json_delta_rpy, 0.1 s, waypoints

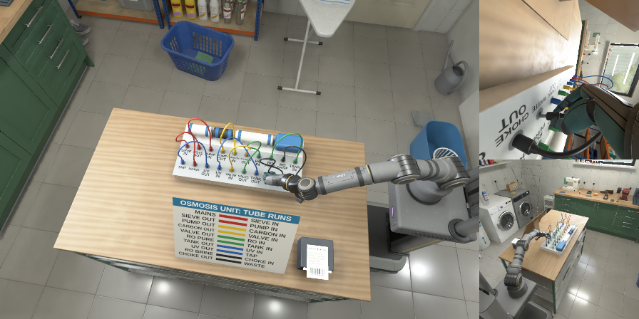R 708 62 77, 18 -70 -69, 97 24 0, 1, tips 9 31 103, 13 50 105, 5 37 53. Base. Camera 769 577 1191, 6 -45 -89, -99 -16 2

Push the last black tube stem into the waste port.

{"arm": {"position": {"x": -0.1, "y": -0.1, "z": -0.3}, "rotation": {"roll": 0.9, "pitch": -0.1, "yaw": 0.1}, "grip": 0.00, "thumb": {"thumb_x": 3.7, "thumb_y": 20.5, "thumb_z": -8.6}, "index": {"index_x": 3.4, "index_y": -20.7, "index_z": -9.0}, "middle": {"middle_x": 0.0, "middle_y": 0.1, "middle_z": 0.0}}, "base": {"forward": 0.2, "left": 0.3, "turn_left": 0.0}}
